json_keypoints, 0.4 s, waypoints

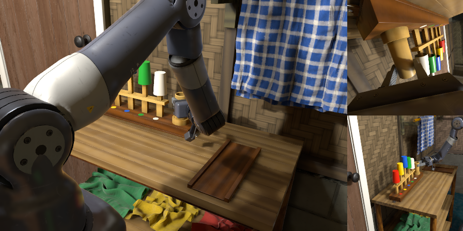R 677 85 119, 66 75 -10, -75 66 -1, 44. Base. Camera -135 -358 466, 79 46 -40, 51 -86 2
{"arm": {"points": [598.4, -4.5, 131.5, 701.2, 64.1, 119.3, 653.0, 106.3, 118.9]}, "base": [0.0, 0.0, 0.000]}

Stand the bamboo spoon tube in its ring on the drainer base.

{"arm": {"points": [598.3, -3.9, 130.7, 707.9, 58.7, 118.5, 646.2, 112.8, 117.9]}}
